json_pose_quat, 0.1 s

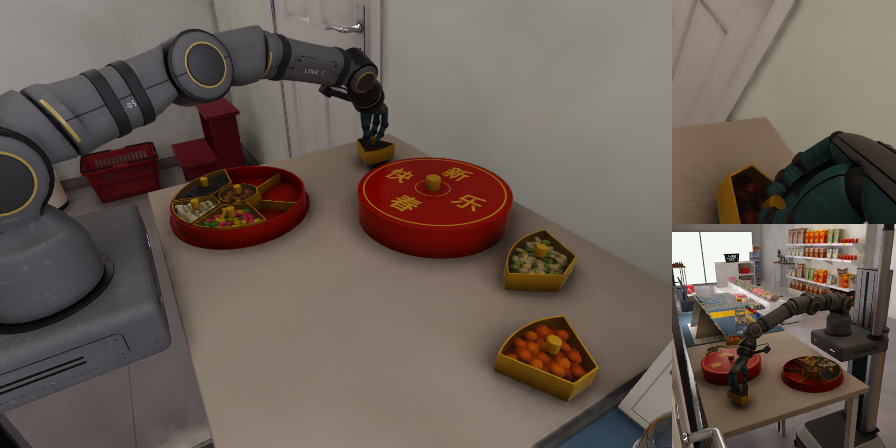R 686 260 903, -2 19 -98, 91 41 6, 8, tips 13 29 104, 18 50 105, 3 49 105. Base. Camera 215 -508 1254, 36 76 -54, 89 -46 -5
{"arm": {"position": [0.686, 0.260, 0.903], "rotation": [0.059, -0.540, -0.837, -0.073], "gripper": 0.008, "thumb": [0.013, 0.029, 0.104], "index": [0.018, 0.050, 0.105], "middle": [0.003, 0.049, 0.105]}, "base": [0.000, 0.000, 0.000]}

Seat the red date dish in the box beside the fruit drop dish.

{"arm": {"position": [0.663, 0.250, 0.942], "rotation": [0.061, -0.524, -0.846, -0.073], "gripper": 0.000, "thumb": [0.014, 0.039, 0.101], "index": [0.017, 0.044, 0.103], "middle": [0.004, 0.045, 0.104]}}
